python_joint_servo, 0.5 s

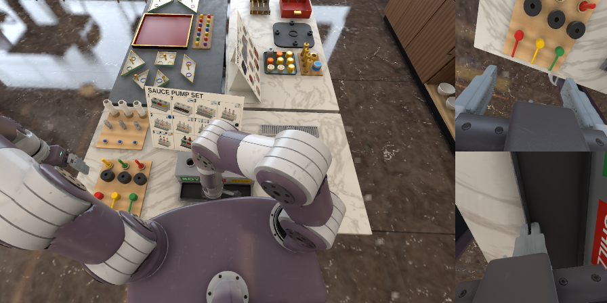R joints -48 32 74 74 28 1 -60, 239 9 821, -1 0 -100, 98 -18 -1, 2. L joints 45 27 14 105 -1 34 -44, 332 460 1067, -1 1 -100, 0 -100 -1, 94. Torso joints 833. Base. Camera 6 -7 1689, 46 -7 -89, -15 -99 0
right.servo_j([-0.831, 0.553, 1.290, 1.286, 0.483, 0.013, -1.039])
right.gripper.move(0.002)
left.servo_j([0.778, 0.464, 0.244, 1.837, -0.018, 0.594, -0.765])
left.gripper.move(0.094)
torso.move(0.833)
base.move(0.000, 0.000, 0.000)

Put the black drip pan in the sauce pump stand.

right.servo_j([-0.830, 0.605, 1.311, 1.217, 0.480, 0.010, -1.036])
right.gripper.move(0.000)
